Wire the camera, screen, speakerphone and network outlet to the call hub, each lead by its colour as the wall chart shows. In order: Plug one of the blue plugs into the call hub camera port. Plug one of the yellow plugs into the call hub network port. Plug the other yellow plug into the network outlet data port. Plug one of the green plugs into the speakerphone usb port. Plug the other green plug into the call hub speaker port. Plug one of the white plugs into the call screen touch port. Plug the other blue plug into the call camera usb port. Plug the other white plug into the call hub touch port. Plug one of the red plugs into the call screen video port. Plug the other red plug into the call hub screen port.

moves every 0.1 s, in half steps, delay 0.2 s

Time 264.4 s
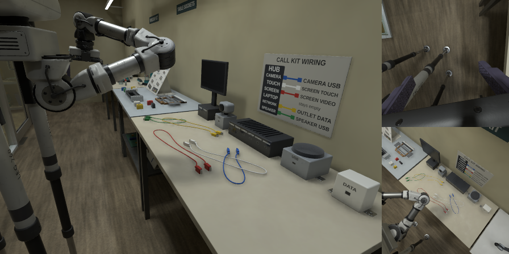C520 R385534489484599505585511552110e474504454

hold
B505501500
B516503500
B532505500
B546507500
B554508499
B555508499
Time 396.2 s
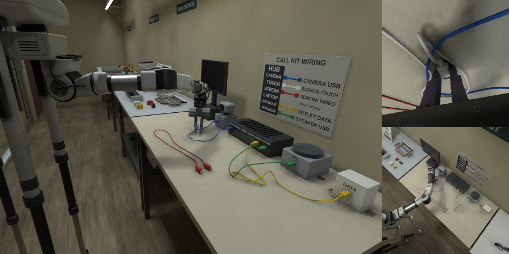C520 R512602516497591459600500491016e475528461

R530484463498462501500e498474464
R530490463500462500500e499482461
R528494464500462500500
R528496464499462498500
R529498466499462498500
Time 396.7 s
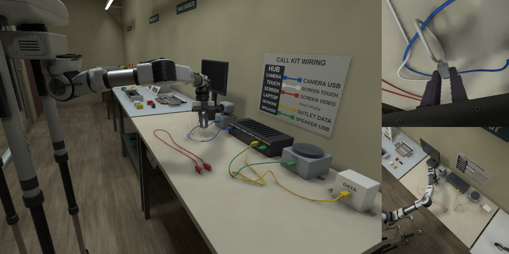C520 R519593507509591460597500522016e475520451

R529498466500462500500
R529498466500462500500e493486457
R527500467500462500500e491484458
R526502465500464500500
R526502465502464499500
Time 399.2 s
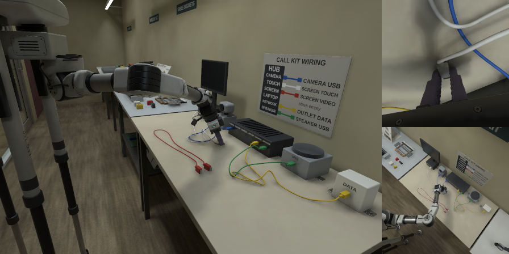C520 R538604484542591500501500600016e466522412

R500500500500500500510
R500500500500500500505
hold
hold
hold
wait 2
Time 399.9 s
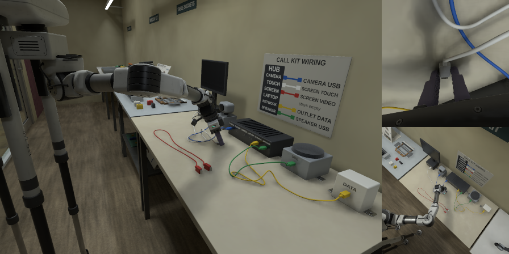C520 R538604483542591500500500600021e466522412

hold
R500500500500500500508
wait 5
R497500499500510500500
R494502501500524500500e507494517
R488502503501534502500
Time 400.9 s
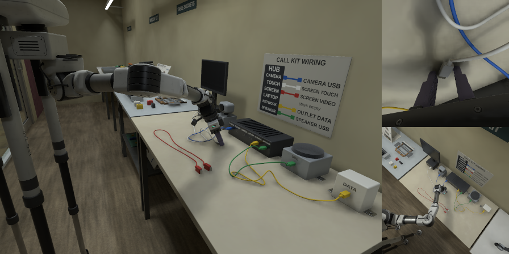C520 R538604483542591500500500600029e466522412

R486502504499538503500
R490502502499530503471
R494502502501514502500
hold
hold
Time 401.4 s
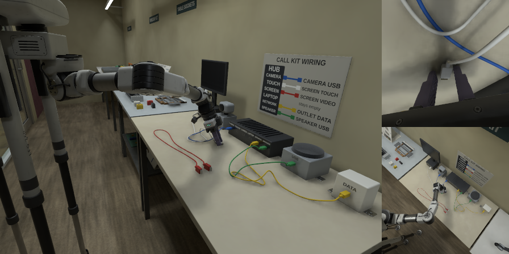C520 R536604484540591489527500596029e468522417

hold
hold
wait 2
R496500502500514500500
R491498504500528500500e509498522
R489498505500534500500e509494527
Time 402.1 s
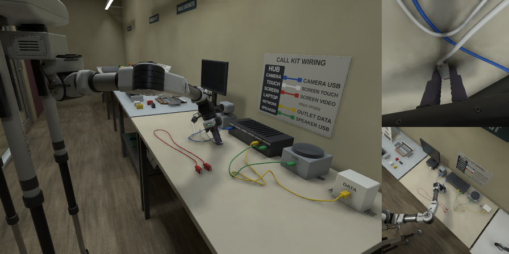C520 R536604484539591488528500596016e468522417

R491498504500534500500
R490502507500534500500
R490502507498532501500
R493502503498520501500
hold
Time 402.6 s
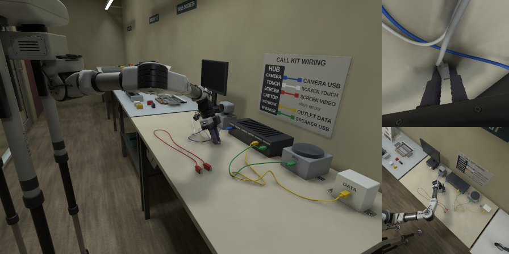C520 R533604485535591478555499584016e471522423

hold
hold
R500502500500500500510
hold
hold
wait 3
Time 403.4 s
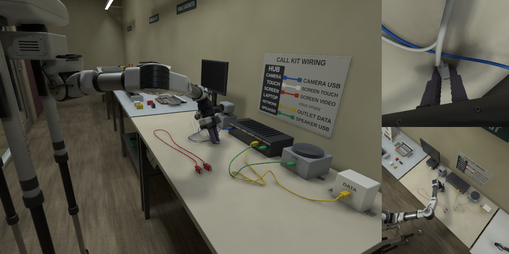C520 R532604486533591474562500578016e471523425

hold
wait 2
R493502503
R486502508501500502474
R489502509
hold
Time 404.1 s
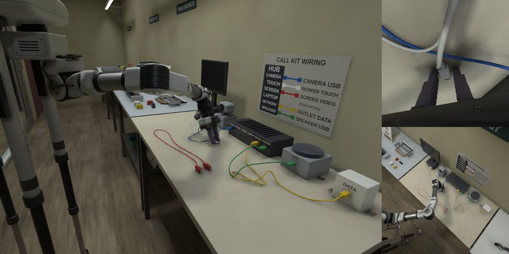C520 R532604486533591474562500578026e471523425

hold
hold
hold
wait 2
R503466503500492500500e495476493
R507430501499484498500e490456487
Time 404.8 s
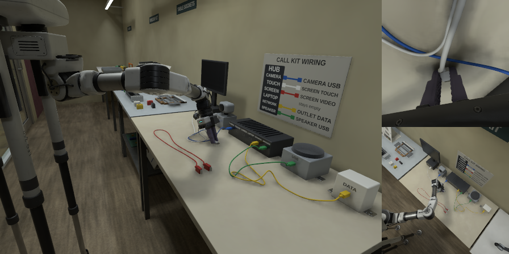C520 R531604487532591475562500579016e471523426

R511412500499478498500e485450480
R513418499500474500500e482454479
R515434500500470500500
R516454497499466498500
R516472497499464498500
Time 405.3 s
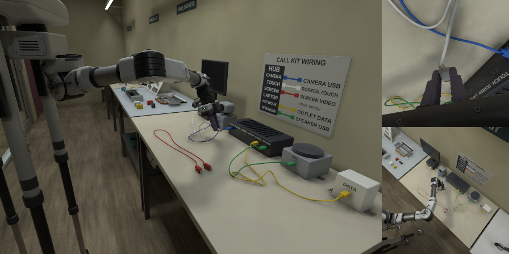C520 R533587487536591481547500588016e469513422

R518482497499462498500
R517490499499462498500e490498476
R516496497501464497500e490500476
R516498497501464497500
R518502497499464498500
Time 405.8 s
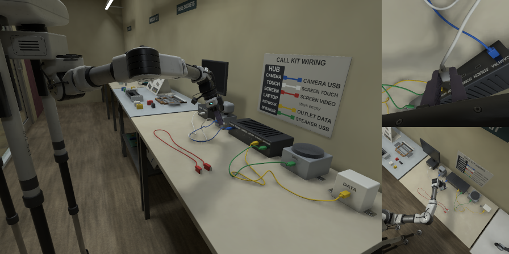C520 R537581487542591493514501599016e465511416

R519502498499464498500
R520504500500464500500
R524506501502462499500e496516486
R529510501501464497500
R538516503501468497500
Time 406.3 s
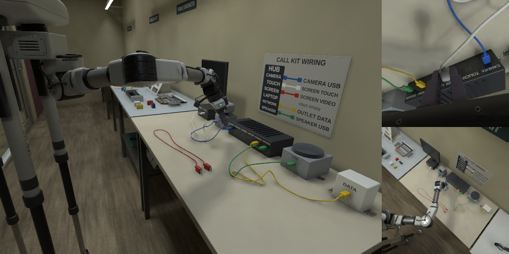C520 R542581486542590508480501598016e464515410

R545520509499476498500
R534518507499486498500
R515508504500492500500
R506500499
hold
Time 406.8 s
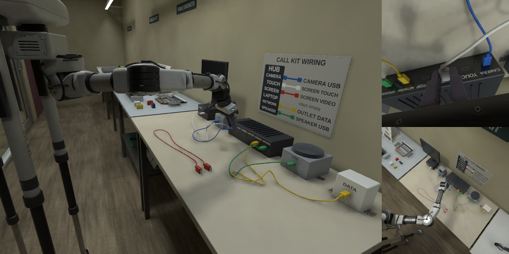C520 R551586488541590517459501591016e466521412

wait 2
R500500500
hold
R499504503
R493516518
R487528536e510508519
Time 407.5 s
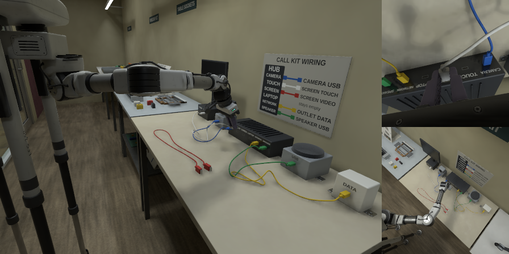C520 R552586488540590517458501591016e466522412

R486536543e513510525
R491536541499500498500e513514525
R499532533e509514522
R509524522
R510514513
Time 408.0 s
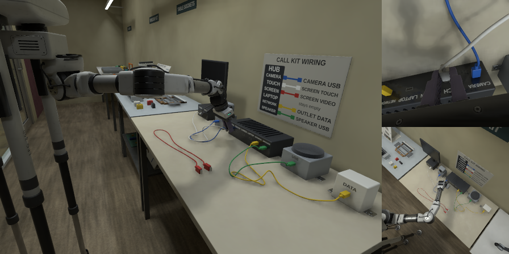C520 R549593497541590517458501591016e469525417

R507506506
hold
hold
hold
R507498501
R514498503
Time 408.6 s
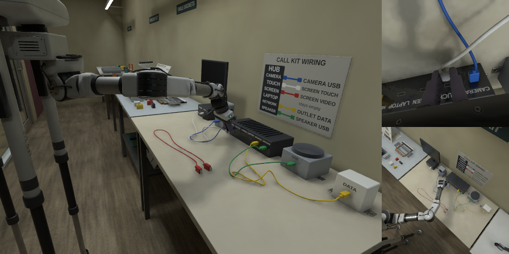C520 R551596499541590517458502591016e470527421

R514498503
R510500502
R507500501
R505502502
R505502502
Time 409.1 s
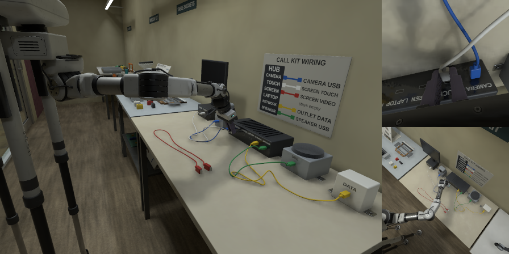C520 R554596500541590517458502591016e471528422

R506502504
R508500503
R511500504
R513500505
R516500506
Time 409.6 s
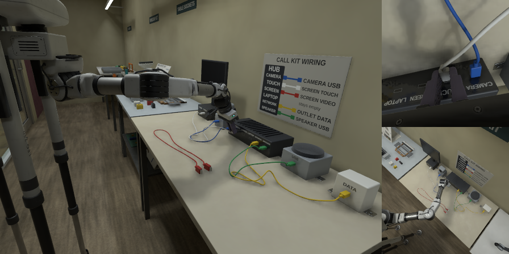C520 R555596500540590517458502591016e471528424

R518500507
R519500509
R514500507
hold
hold
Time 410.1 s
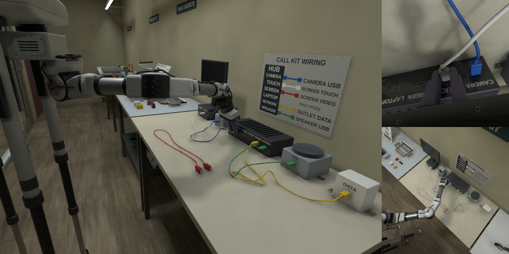C520 R556596501539591516458502591016e472529426

hold
R505502502
R500502500e494492487
R497500499
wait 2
R498500501501500502512
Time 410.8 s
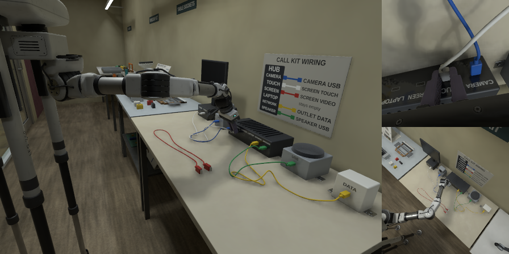C520 R556596501541590517458502591016e472528425

hold
hold
hold
R499500498
hold
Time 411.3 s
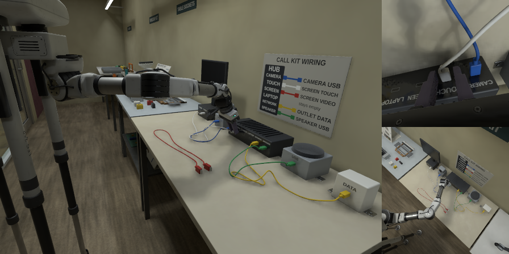C520 R556596501541590518458501591028e472528425

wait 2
R486468493497506499500
R472436486495512498500
R464428472495520498500e485440476
R464444461493526499500e481438476
R464464450488530498500e482448479
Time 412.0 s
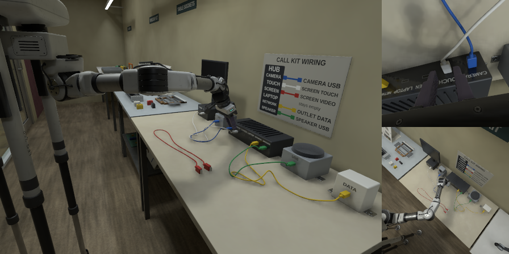C520 R552588499543590513464503593028e471523422

R464478446487534499500e485460485
R467488442487536501500e486468488
R469494442487536501497e488472492
R470498441487534501497e491476495
R470498441488534503497e491478495
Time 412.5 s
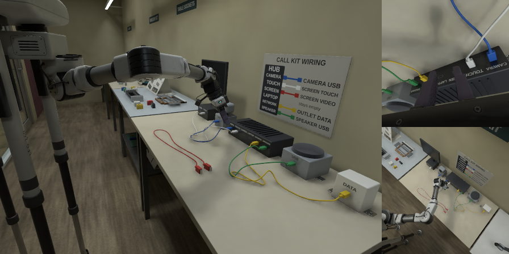C520 R543580485544589491493513599028e466511417

R470500441488536503497
R470504441487536506500
R470504441487534506500
R472504440489534505500e498516486
R470504441489534505500e500522485
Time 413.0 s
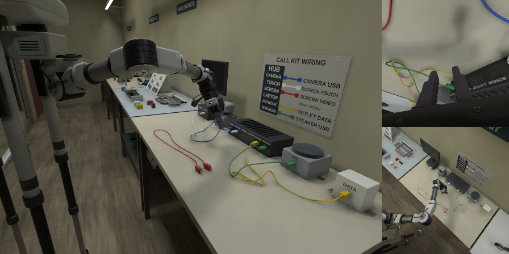C520 R535580469536588468524524594025e464506416

R470508441490536507500e500514489
R473508442490536507500e498500494
R473508442491534508500
R473510442489534509500
R473512442491536510497
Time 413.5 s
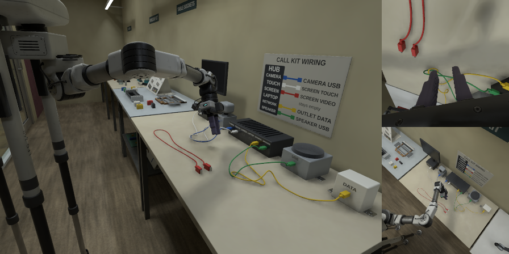C520 R527581453519585451551534579025e463508412

R474514444491534510500
R474520444491534510500
R478532449493534509500
R486544452495532509500e506526498
R494552466496524506500
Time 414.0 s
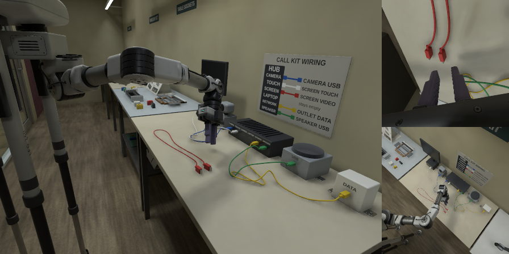C520 R520586438494582442570545556022e463511410

R503552481495516504500
R505536491497508503500
R503518497
hold
R500502500502500499500
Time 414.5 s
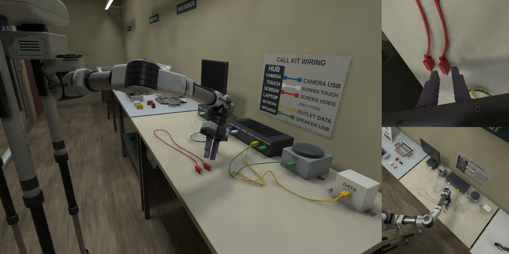C520 R519597431480579442575550542022e465520411

hold
hold
hold
R501502493500488500500
R503508488500478500500
R503512486500478500500
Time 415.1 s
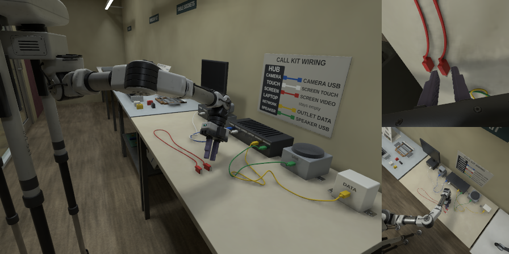C520 R519597431480579443576550543022e465520410

R502514488500482500500
R501516493
R499514498
R500510500
R497508497
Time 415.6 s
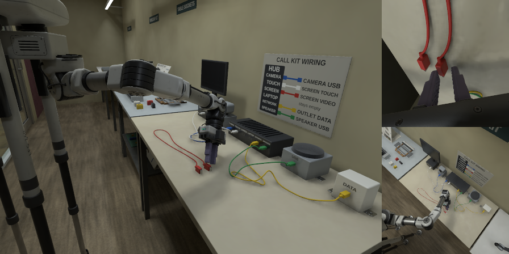C520 R520600428489579440568550554022e463520407

R493508494500500500500
R487508490e494492492
R486508488
R490510491501500497500
R493510494507500491500
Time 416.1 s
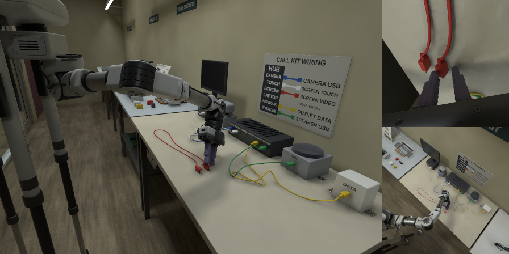C520 R518601427489579439568550554022e463520407

R497510497514500483500
R498508496520500476500
R497506497522500471500
R497506497524500470500
R498506496524500470500e447496442
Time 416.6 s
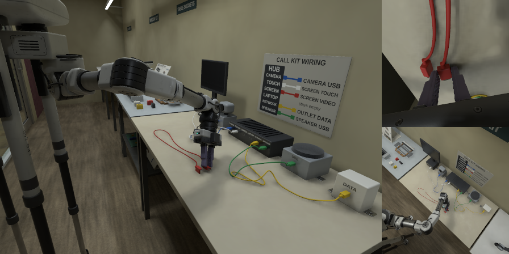C520 R517603426498584447572538558022e457518399

R498506496524502470500
R499506498522502471500
R500504500514500483500
hold
R500502500502500499500
